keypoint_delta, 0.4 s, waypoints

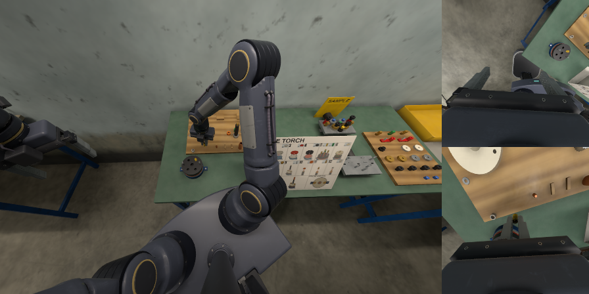R -87 663 423, 0 100 1, 98 0 -20, 11. L -408 356 164, 0 100 0, 85 0 52, 110. Base. Head -32 59. Camera 765, 0 86 51, 100 0 0

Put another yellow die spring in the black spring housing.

R430490431510500491490500505 L500500500500500500500500500 B500500501 E500500
